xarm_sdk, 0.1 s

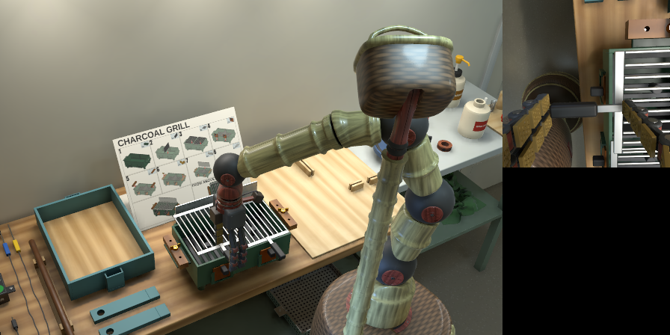R 339 300 1017, -1 0 -100, 98 -18 -1, 92. Base. Camera -554 1023 2216, 59 -52 -62, -63 -77 5
arm.set_servo_cartesian([338.6, 299.9, 1016.6, -179.4, 0.0, 79.6])
arm.set_gripper_position(589)
base.move(0.0, 0.0, 0.0)

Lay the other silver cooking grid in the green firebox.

arm.set_servo_cartesian([338.9, 300.1, 1003.4, -179.9, -0.1, 79.4])
arm.set_gripper_position(528)
